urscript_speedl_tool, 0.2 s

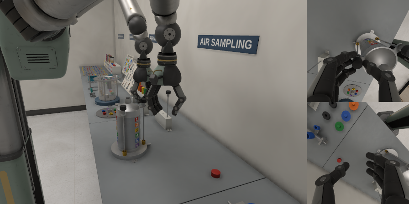R 44 231 611, 1 100 0, -91 1 41, 42, tips 0 -31 145, 23 29 147, 0 29 147, -23 28 146. L -41 277 857, -1 100 0, -85 0 -52, 25, tips 0 20 145, 23 -12 145, 0 -22 147, -23 -11 145. Base. Camera 527, 1 32 95, 100 -2 0

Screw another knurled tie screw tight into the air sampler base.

speedl(in_tool([-0.002, 0.000, 0.000, 0.00, 0.00, 0.00]), a=5) # right
rq_move(170) # right
set_thumb([0.000, 0.000, 0.000]) # right
set_index([0.000, 0.000, 0.000]) # right
set_middle([0.000, 0.000, 0.000]) # right
set_ring([0.000, 0.000, 0.000]) # right
speedl(in_tool([0.000, -0.001, 0.002, -0.01, 0.00, -2.01]), a=5) # left
rq_move(197) # left
set_thumb([0.000, 0.013, -0.001]) # left
set_index([0.000, -0.014, 0.002]) # left
set_middle([0.000, -0.016, 0.000]) # left
set_ring([0.000, -0.014, 0.003]) # left
set_base([0.000, 0.000, 0.00])
